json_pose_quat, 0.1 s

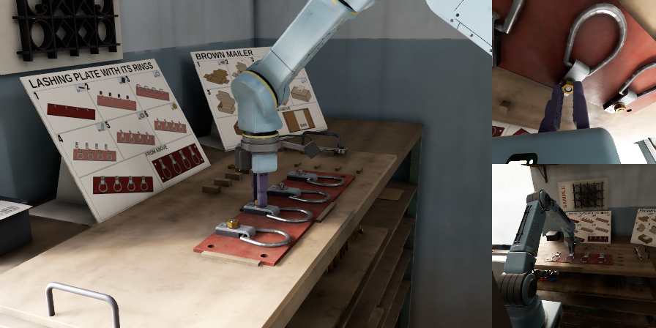R 629 -39 869, 0 0 -100, -69 73 0, 16. Base. Camera 256 816 1187, 41 -87 -26, -91 -42 -2
{"arm": {"position": [0.629, -0.039, 0.869], "rotation": [0.001, -0.370, 0.929, 0.000], "gripper": 0.016}, "base": [0.000, 0.000, 0.000]}

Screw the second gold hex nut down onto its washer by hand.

{"arm": {"position": [0.631, -0.037, 0.869], "rotation": [-0.001, -0.137, 0.991, -0.005], "gripper": 0.000}}
